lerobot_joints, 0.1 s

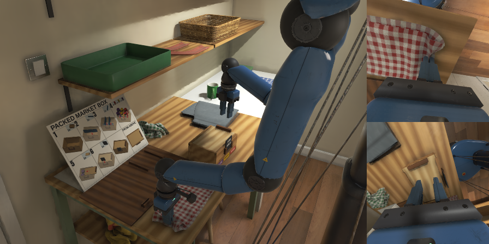R joints 16 4 105 0 -109 -90, 438 -319 206, 0 0 -100, -96 28 0, 30. L joints -2 1 74 1 -75 1, 421 202 18, 0 -1 -100, 1 100 -1, 3. Torso joints 837. Base. Camera 5 806 815, 44 -75 -48, -86 -51 0
{"right_j1.pos": 16.2, "right_j2.pos": 3.6, "right_j3.pos": 105.4, "right_j4.pos": 0.2, "right_j5.pos": -109.1, "right_j6.pos": -90.0, "right_grip.pos": 31, "left_j1.pos": -1.8, "left_j2.pos": 0.9, "left_j3.pos": 74.2, "left_j4.pos": 0.9, "left_j5.pos": -74.9, "left_j6.pos": 0.9, "left_grip.pos": 3, "t1.pos": 836.6, "forward.pos": 0.0, "left.pos": 0.0, "turn_left.pos": 0.0}

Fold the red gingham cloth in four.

{"right_j1.pos": 16.2, "right_j2.pos": 3.6, "right_j3.pos": 105.4, "right_j4.pos": 0.2, "right_j5.pos": -109.1, "right_j6.pos": -90.0, "right_grip.pos": 31, "left_j1.pos": -1.6, "left_j2.pos": 0.6, "left_j3.pos": 76.2, "left_j4.pos": 2.1, "left_j5.pos": -76.7, "left_j6.pos": 0.5, "left_grip.pos": 3, "t1.pos": 836.7, "forward.pos": 0.0, "left.pos": 0.1, "turn_left.pos": 0.0}
